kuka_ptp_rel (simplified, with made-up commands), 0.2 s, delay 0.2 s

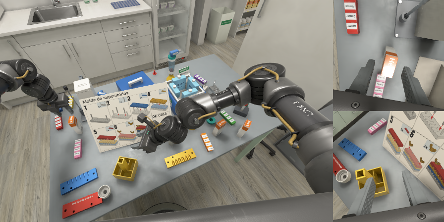R joints 76 15 -110 116 -25 -36 -86, 420 86 208, 24 67 -70, 94 -34 0, 47. L joints 75 38 -82 45 -74 -9 -74, 638 459 162, 11 1 -99, 19 -98 1, 47. Torso joints 882. Base. Head -6 52. Camera 125 -8 771, 61 -6 -79, -10 -99 0

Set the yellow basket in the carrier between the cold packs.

R: PTP_REL {A1 -1.07, A2 -3.18, A3 -0.87, A4 -0.83, A5 0.13, A6 -1.96, A7 0.61}
L: PTP_REL {A1 -0.10, A2 -0.13, A3 -0.06, A4 -0.21, A5 0.15, A6 0.02, A7 -0.08}
SET_torso({t1 1.4})
